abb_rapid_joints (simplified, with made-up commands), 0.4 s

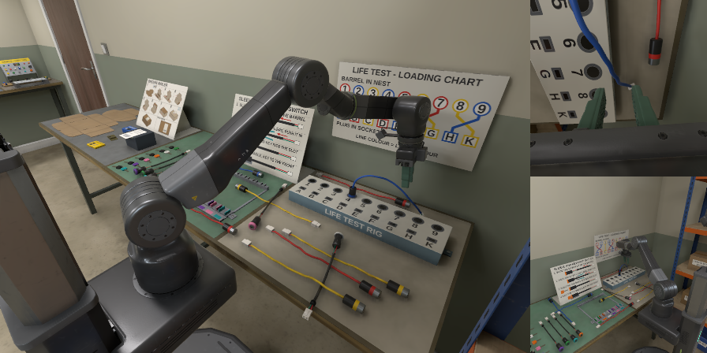R joints 20 66 35 -9 76 -111, 711 -348 141, 0 -16 -99, 100 4 -1, 32. Torso joints 466. Base. Camera -141 -498 605, 65 57 -51, 65 -76 -2
MoveAbsJ [20.5,65.6,35.2,-8.8,76.1,-110.8], v10, fine, tool0;
g_MoveTo 32.1;
Set_torso [466.4];
Set_base [0.0,0.0,0.0];

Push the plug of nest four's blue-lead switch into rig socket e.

MoveAbsJ [22.7,71.3,30.6,-9.6,70.5,-128.8], v200, fine, tool0;
Set_base [0.0,-0.1,0.0];
